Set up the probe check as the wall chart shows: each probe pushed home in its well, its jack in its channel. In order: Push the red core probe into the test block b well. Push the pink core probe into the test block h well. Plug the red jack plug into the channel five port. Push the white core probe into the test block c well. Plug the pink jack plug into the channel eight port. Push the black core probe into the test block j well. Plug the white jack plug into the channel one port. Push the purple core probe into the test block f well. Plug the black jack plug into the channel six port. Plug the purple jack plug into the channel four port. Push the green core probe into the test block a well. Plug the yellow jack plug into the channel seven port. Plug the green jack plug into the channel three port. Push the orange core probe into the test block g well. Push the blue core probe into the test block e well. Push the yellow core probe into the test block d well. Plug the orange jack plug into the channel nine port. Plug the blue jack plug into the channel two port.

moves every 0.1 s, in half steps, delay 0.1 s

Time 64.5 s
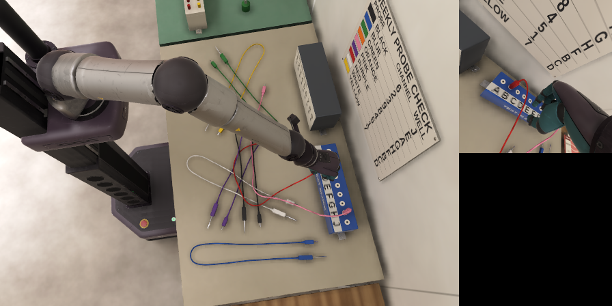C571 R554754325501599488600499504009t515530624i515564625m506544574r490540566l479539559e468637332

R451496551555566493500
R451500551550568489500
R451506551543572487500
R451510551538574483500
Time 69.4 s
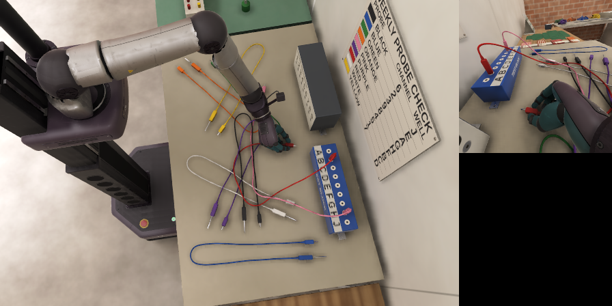C571 R535789359566574489484500401004t515533624i516559626m506544574r490540566l479539559e475669386

Ri501495498
Rt501510497i502489496m500500497r500500498l500500498
Rt502518494i503484493r500500497l501500497
Rt502520493i503483493m500500497
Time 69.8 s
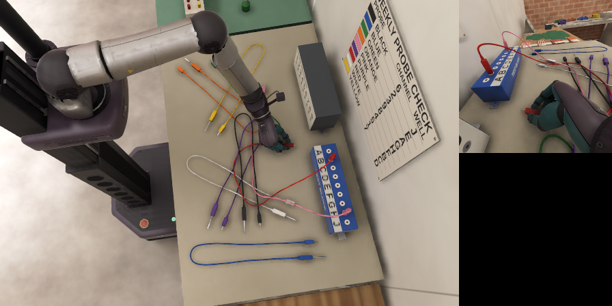C571 R535789359566574489484500401002t515533624i516557625m506544573r490541565l478539558e475669386

Ri503482493m500500497r500500497l501501497
Rm500500497r500500497
R498494497t503519493m500500497l500500498
R498486497m500500497r500500497l500500498
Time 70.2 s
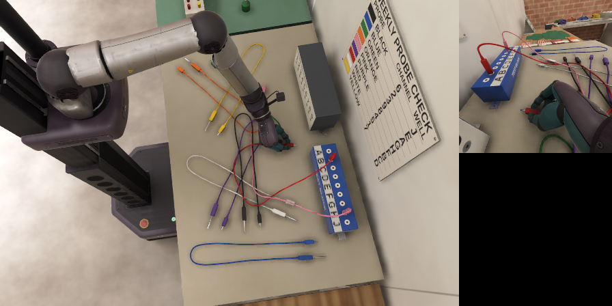C571 R535789359566574489484500401001t514534624i517556625m506544569r490540561l479540555e475669386

R497470502500498500500
R496450508500494500500m500500497r500501497l500501498
R493428521500486500500
R489408534500476500500m500500497l500501498e478406530
